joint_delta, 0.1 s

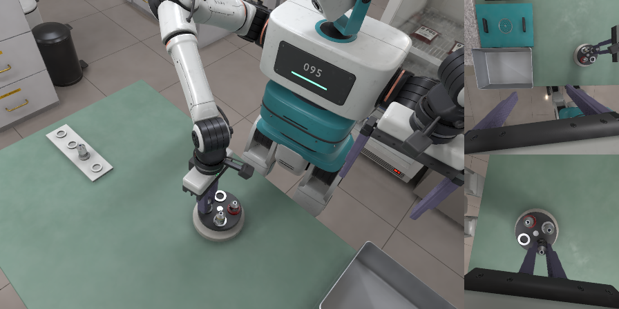R joints 119 10 -128 89 -56 63 147, 475 -53 78, 0 0 -100, 100 6 0, 23. L joints 138 51 -101 101 125 -110 53, 373 260 333, 0 0 -100, 0 -100 0, 128. Torso joints 379. Base. Camera 830 198 824, -55 -31 -78, -59 80 10

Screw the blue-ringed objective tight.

R502500498503502498513514 L500500500500500500500500 B500500500
